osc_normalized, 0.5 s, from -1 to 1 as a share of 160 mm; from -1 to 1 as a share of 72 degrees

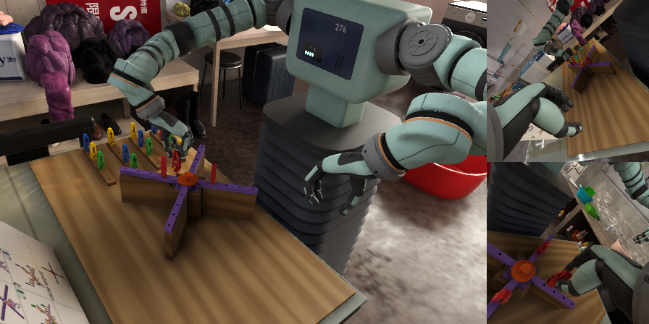R 470 -59 225, 0 0 -100, -61 80 0, 6, tips 13 26 104, 13 52 105, 6 38 54. L 417 337 340, 0 -1 -100, -34 94 0, 31, tips 12 -18 104, 18 -61 105, 4 -62 105. Base. Camera 831 578 703, -56 -62 -55, -78 62 9

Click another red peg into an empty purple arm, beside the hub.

[-0.003, 0.121, -0.251, 0.000, 0.000, 0.091, 1.00, 0.000, 0.000, 0.000, 0.000, 0.000, 0.000, 0.000, 0.000, 0.000, -0.002, -0.003, 0.001, 0.000, 0.000, 0.000, 0.23, 0.000, 0.000, 0.000, 0.000, 0.000, 0.000, 0.000, 0.000, 0.000, 0.000, 0.000, 0.000]
